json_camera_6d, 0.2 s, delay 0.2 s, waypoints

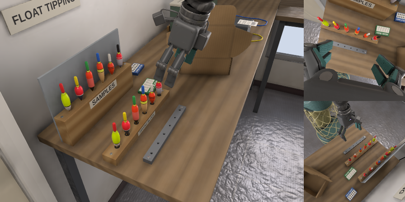R 57 -79 626, -21 68 70, 47 -56 68, 112. Camera 1333, -3 -78 -62
{"arm": {"position": [0.057, -0.079, 0.626], "rotation": [-0.857, -0.473, 0.204, 0.471, -0.558, 0.683], "gripper": 0.112}}

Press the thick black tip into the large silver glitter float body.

{"arm": {"position": [0.057, -0.078, 0.624], "rotation": [-0.859, -0.469, 0.206, 0.470, -0.561, 0.682], "gripper": 0.112}}
